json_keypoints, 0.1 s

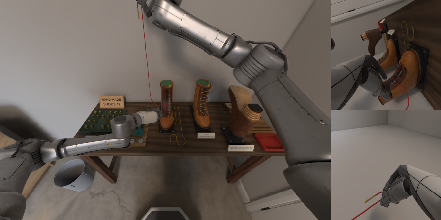R 788 114 649, 85 26 -46, 21 63 75, 0, tips 18 42 123, 19 57 124, 7 49 68, -11 46 60. L 623 65 172, 95 -8 -31, 8 100 -1, 5, tips 17 -35 123, 18 -66 124, 7 -47 80, -11 -44 71. Base. Head 0 42. Camera 140 1 619, 74 0 -67, 0 -100 0
{"right": {"points": [686.3, 82.1, 704.6, 785.6, 107.4, 641.3, 789.9, 120.0, 656.2], "thumb": [18.2, 42.1, 123.3], "index": [19.3, 57.5, 124.5], "middle": [7.3, 48.5, 67.7], "ring": [-10.9, 46.1, 60.4]}, "left": {"points": [509.0, 74.5, 208.8, 623.8, 77.5, 171.8, 621.7, 52.4, 172.0], "thumb": [17.1, -35.3, 122.5], "index": [18.3, -66.2, 123.6], "middle": [6.9, -47.0, 79.9], "ring": [-11.0, -43.6, 71.1]}, "base": [0.0, 0.0, 0.000], "head": [0.000, 0.732]}

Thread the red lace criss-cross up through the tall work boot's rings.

{"right": {"points": [699.5, 76.7, 640.4, 788.7, 102.3, 563.6, 793.5, 116.7, 576.6], "thumb": [19.2, 52.2, 119.7], "index": [20.7, 48.9, 120.4], "middle": [7.3, 48.1, 68.1], "ring": [-10.9, 45.6, 60.6]}, "left": {"points": [508.8, 74.7, 208.9, 623.6, 77.9, 172.0, 621.5, 52.4, 172.2], "thumb": [17.3, -35.9, 122.6], "index": [18.1, -66.6, 124.3], "middle": [6.8, -47.3, 79.6], "ring": [-11.0, -43.6, 71.2]}}
